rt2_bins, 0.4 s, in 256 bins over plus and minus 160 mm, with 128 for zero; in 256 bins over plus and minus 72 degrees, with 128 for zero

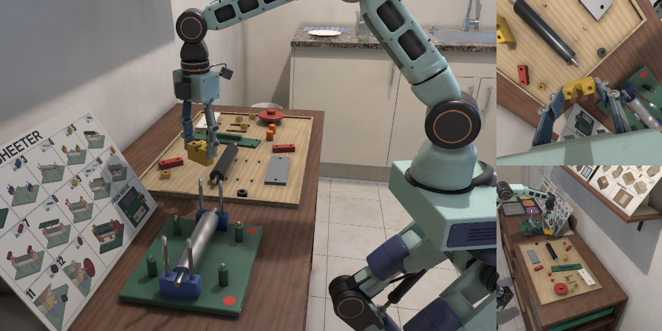R 576 -136 141, 0 -1 -100, -69 73 -1, 67. Base. Camera 550 827 548, -8 -90 -44, -100 10 -1

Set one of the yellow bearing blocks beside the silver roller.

0 118 197 156 128 128 155 156 128 128 128
